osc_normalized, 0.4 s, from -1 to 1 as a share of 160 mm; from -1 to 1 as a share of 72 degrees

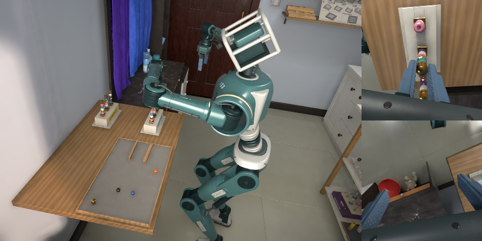R 302 -291 300, 0 0 -100, 0 100 0, 110. L 469 5 152, -1 0 -100, 99 -11 -1, 18. Base. Camera -13 1121 883, 23 -79 -57, -94 -34 10

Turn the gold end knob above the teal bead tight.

[0.000, 0.000, 0.000, 0.000, 0.000, 0.000, -1.00, -0.001, 0.000, -0.001, -0.011, 0.002, -0.624, 0.77, 0.000, 0.000, 0.000]
